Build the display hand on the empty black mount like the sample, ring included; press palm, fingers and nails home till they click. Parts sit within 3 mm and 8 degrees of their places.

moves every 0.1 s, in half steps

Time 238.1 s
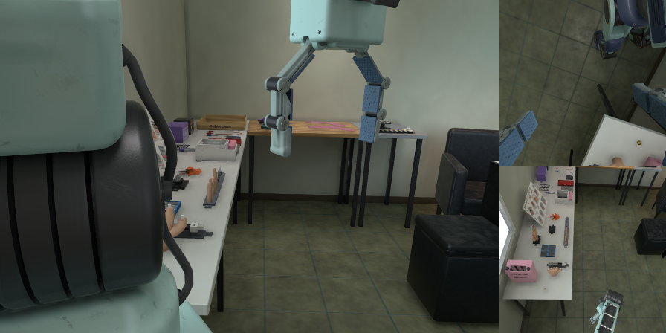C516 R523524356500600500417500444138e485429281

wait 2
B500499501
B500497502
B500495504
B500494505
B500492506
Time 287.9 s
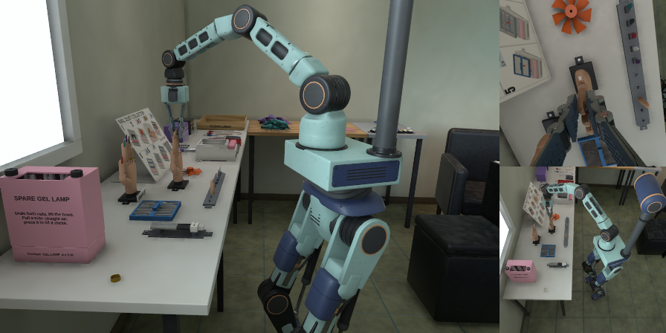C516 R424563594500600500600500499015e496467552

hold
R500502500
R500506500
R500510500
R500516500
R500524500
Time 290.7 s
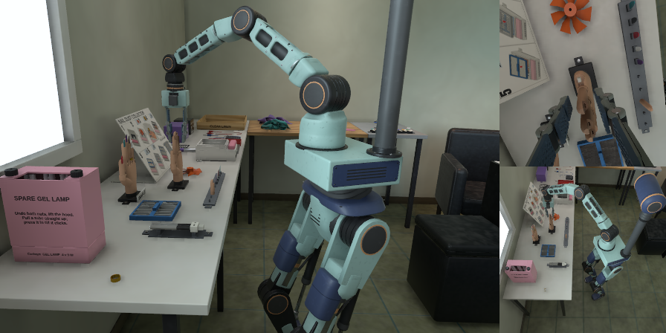C516 R424567594499600500600501499038e496468553

R500462498
R505432495
R517410484
R535422471
R556470453
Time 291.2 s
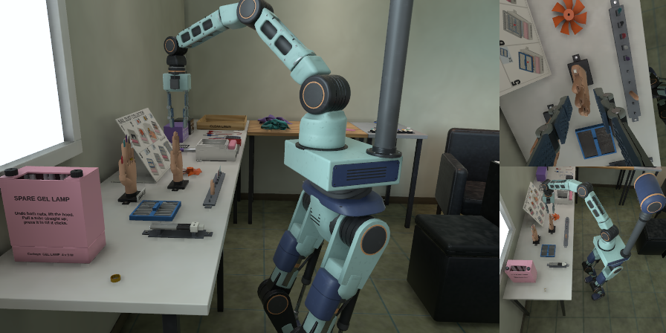C516 R428550591499600500600501499038e502458548

R570522442
R568556442
R563572447
R562580450
R560584452
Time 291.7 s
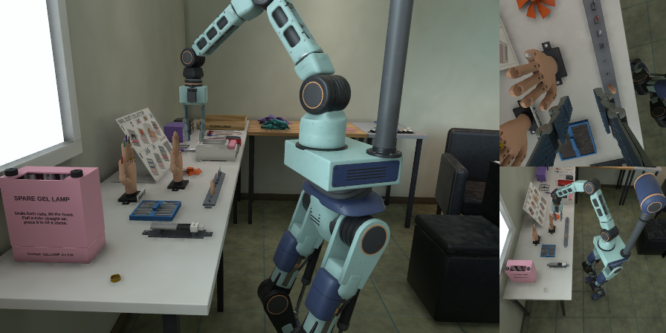C516 R446565576499600500600501499038e512447541

R555584455
R551588458
R547594461
R539596468
R530598476
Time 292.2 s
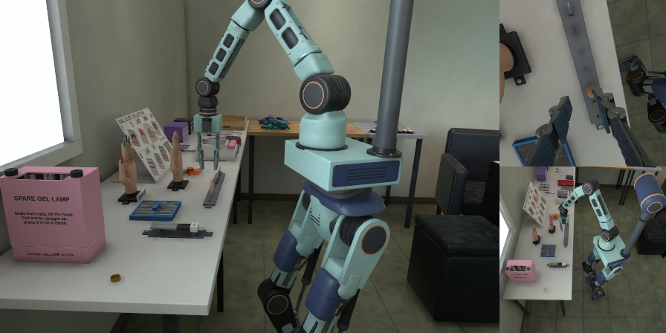C516 R459587566499600500600501499038e508450543

R519590484
R509568492
R502542498
R500518502
hold
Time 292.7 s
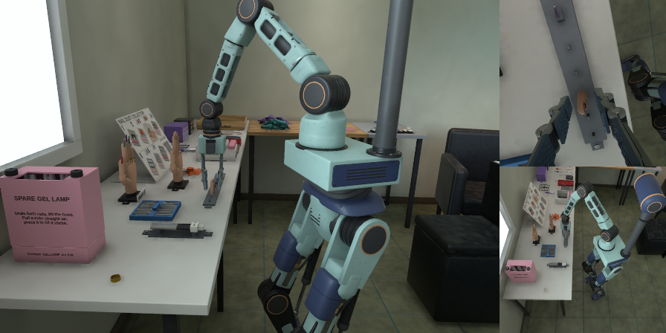C516 R462606563500600500600500499038e501458547

hold
R500498498500500500462
hold
hold
hold
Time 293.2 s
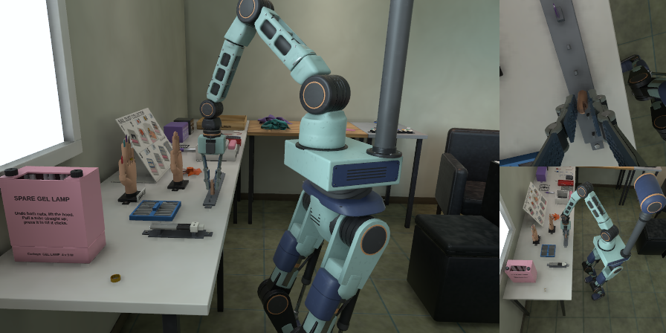C516 R462605563500600500600500499020e501458547

hold
hold
hold
hold
hold
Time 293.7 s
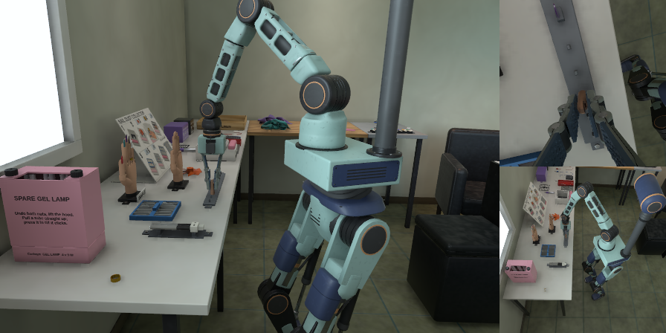C516 R462605563500600500600500499014e501458547

R500490500
R498474502
R490452514
R479436530
R467426549
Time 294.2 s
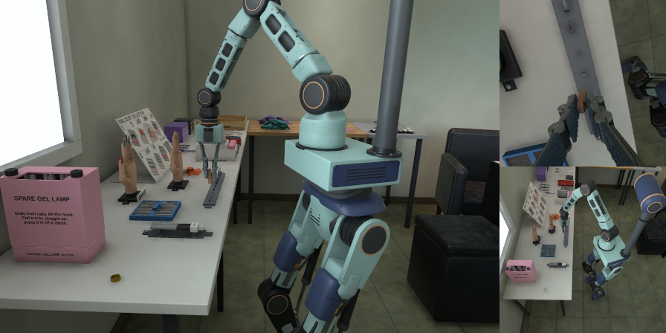C516 R459594568500600500600500499014e505454546

R460426558
R457426561
R457426563
R455428563
R453428564
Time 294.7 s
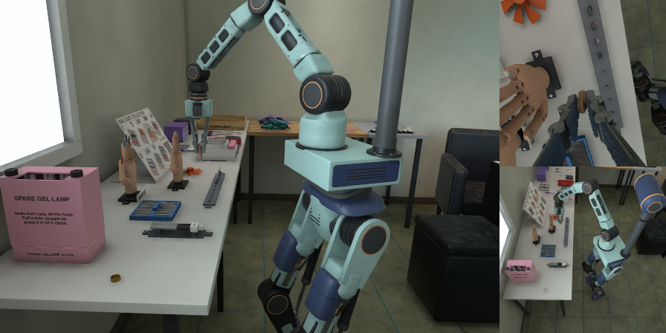C516 R447573585500600500600500499014e509453548

R451426564
R450426560
R445426553
R439428546
R437460530
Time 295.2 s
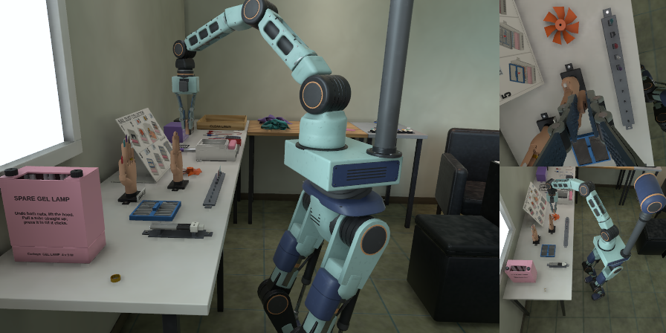C516 R432553599500600500600500499014e504459552

R436502516
R454550505
R478578500
R494572501
R500552500
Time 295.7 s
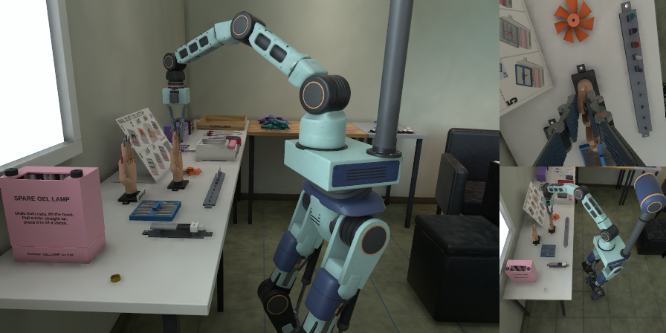C516 R424566600500600500600500499014e495471555

R502526500
hold
R500500500
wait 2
R500502500
R500504500
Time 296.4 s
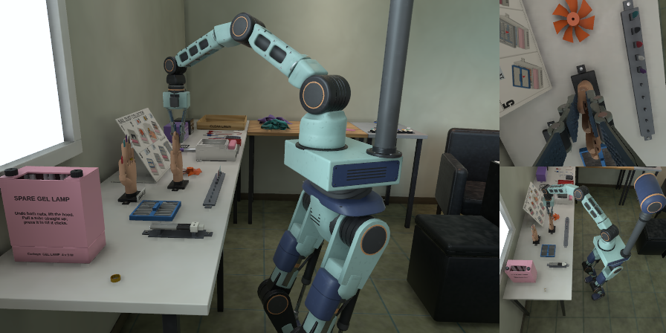C516 R424569600499600500600501499014e495472556

R500510500
R502516500
R502524500
R500532500
R498530500
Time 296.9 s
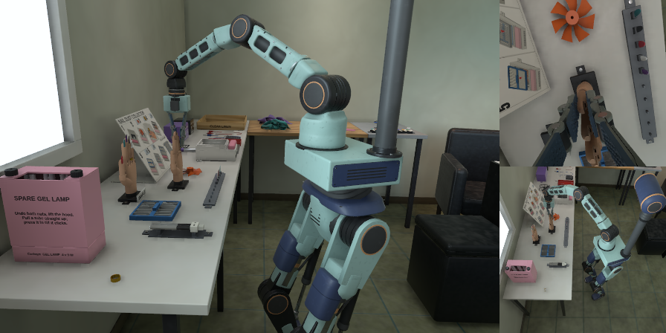C516 R424573600499600500600501499014e494473556

R500538500
R500542500
hold
R500526500
R500506500
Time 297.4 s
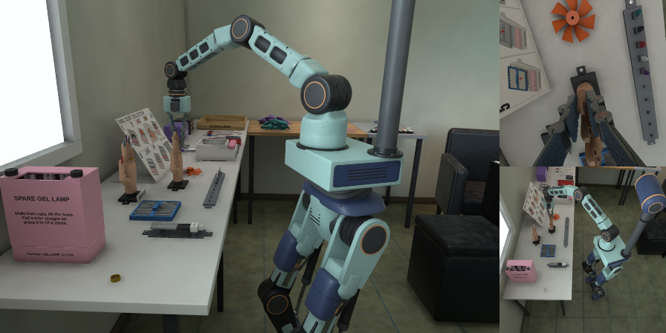C516 R424573600499600501600501499014e494474556

R500498500
R500494500
hold
hold
R500500500
hold
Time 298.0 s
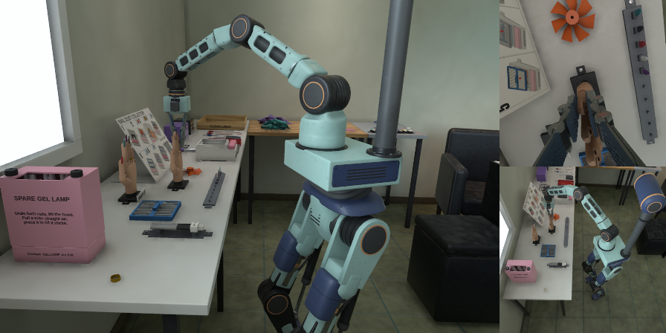C516 R424573600499600500600501499014e495473556

hold
hold
R500500500500500500524
hold
hold
hold
